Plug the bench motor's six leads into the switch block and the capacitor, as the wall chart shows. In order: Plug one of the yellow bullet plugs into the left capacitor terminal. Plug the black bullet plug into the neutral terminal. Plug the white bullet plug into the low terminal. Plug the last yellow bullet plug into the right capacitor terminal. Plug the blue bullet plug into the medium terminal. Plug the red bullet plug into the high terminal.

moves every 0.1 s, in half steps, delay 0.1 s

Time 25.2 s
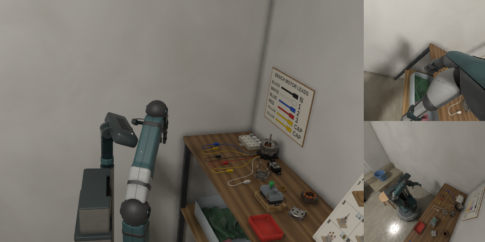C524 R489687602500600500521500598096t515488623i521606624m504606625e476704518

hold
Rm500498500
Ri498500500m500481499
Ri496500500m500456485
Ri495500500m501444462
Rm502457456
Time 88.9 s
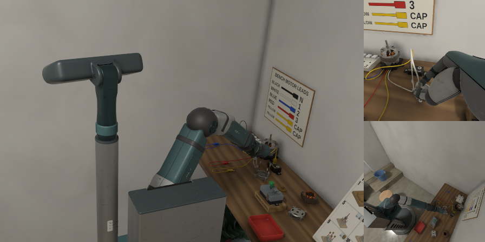C524 R598707635490577564599500515001t516536623i516559625m507545563e524626536

B554499482
B559499481
R500500500 B564499479
B567499478
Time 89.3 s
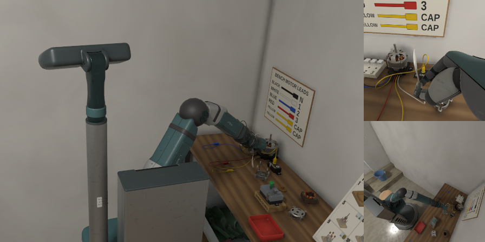C524 R597707652494577564600500509001t516536623i516559625m507545563e517626558

B570498476
B570498476
R502500499 B570498478
B569499478
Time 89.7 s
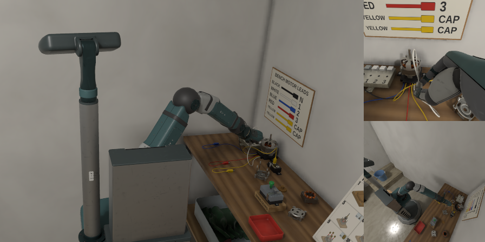C524 R598707672499577564600500501001t516536623i516559625m507545563e512626585

B567499478
B564499479
B559499479
B553499482
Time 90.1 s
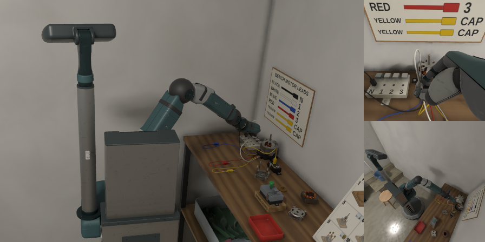C524 R600707692503577564600500495001t516536623i516559625m507545563e508626610

R500500500 B547499484
B541499487
B533499489
R499498498 B524499493
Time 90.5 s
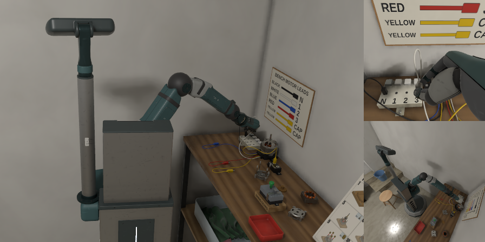C524 R602708704506577564600500491001t516536623i516559625m507545563e507627626

B516500496
hold
hold
hold
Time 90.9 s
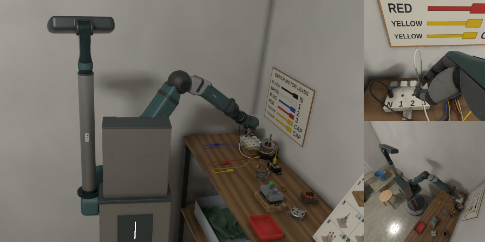C524 R602707707506577564600500490001t516536623i516559625m507545563e507626630

hold
hold
hold
R507512515
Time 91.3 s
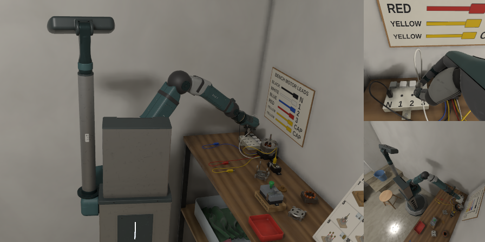C524 R603707707506577564599500490001t516536623i516559625m507545563e507626630

R513528536501498502500
R518542553501496502500
R520546559502496501500
R515546550t500507498
